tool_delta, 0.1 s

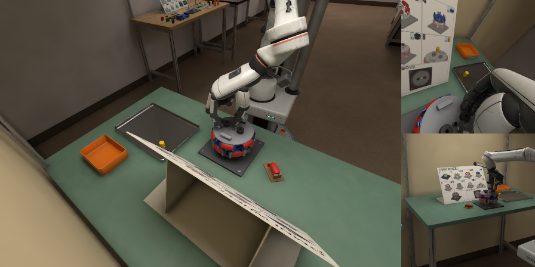R 66 433 486, 0 100 -1, -99 0 12, 21, tips 21 45 176, 33 87 178, 9 88 177, -14 57 92, -31 56 83. Camera 555, -4 71 71, 100 5 0

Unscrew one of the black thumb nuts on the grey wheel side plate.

R502500501500498512479t502515496i499493498m499493497r500500496l501501496
